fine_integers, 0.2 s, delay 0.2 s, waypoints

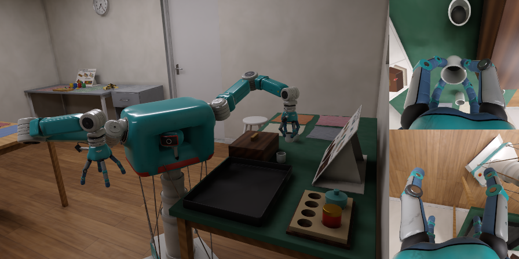R 305 -374 179, 0 0 -100, 0 100 0, 126, tips 0 -73 123, 72 0 123, 0 72 123, -72 0 123. L 243 579 118, 1 -1 -100, -26 -97 1, 39, tips 0 25 122, 26 0 123, 0 -27 123, -26 0 123. Base. Camera 1348 -487 635, -86 41 -29, 45 89 -8
30513,-37377,17863,4,-31404,5,12610,0,-7259,12320,7243,0,12326,0,7238,12328,-7240,0,12327,24340,57904,11793,31043,-4105,214,3872,0,2505,12248,2572,0,12271,0,-2707,12262,-2559,0,12254,0,0,0

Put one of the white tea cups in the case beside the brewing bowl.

30497,-37387,17920,3,-31409,3,12610,0,-7253,12323,7235,0,12329,0,7235,12329,-7235,0,12329,31478,52070,12793,30825,-5524,132,2402,0,1142,11631,587,0,11373,0,-727,11428,-666,0,11431,127,0,1
